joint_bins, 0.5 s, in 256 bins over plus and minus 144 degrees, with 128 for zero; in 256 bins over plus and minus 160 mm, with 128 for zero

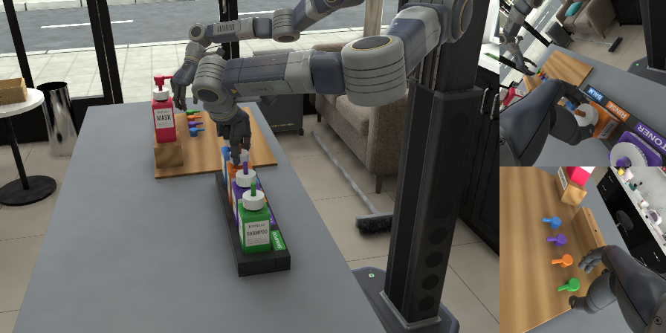R joints 68 63 -69 37 96 -74 -85, 494 -526 58, 0 0 -100, 74 68 0, 53, tips 15 13 124, 24 81 125, 6 81 125, -10 40 66, -22 39 59. L joints 35 82 -98 73 122 -75 -87, 468 100 152, 0 0 -100, 46 89 0, 34, tips 16 -22 124, 24 -71 126, 6 -71 125, -10 -43 56, -22 -42 51. Torso joints 646. Base. Camera 683 1043 627, -22 -86 -46, -96 26 -3

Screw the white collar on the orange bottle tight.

128 128 128 128 128 128 128 141 128 128 128 128 128 128 128 128 128 128 128 128 128 128 128 113 129 128 113 125 106 95 50 128 128 128 128 128 128 128 128 128 128 128 128 128 128 128 129 128 128 128
